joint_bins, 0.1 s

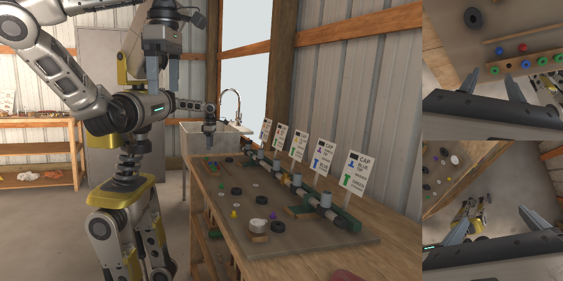R joints 17 136 17 109 -34 103 -154, 256 -312 467, 0 0 -100, 0 -100 0, 110. L joints 97 124 -103 116 83 -85 -8, 181 537 117, 0 0 -100, 0 -100 0, 56. Torso joints 473. Base. Camera 482 -897 499, -19 95 -23, 98 21 2

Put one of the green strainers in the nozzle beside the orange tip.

128 128 128 128 128 128 128 255 132 131 117 130 121 133 156 129 128 128 128 128
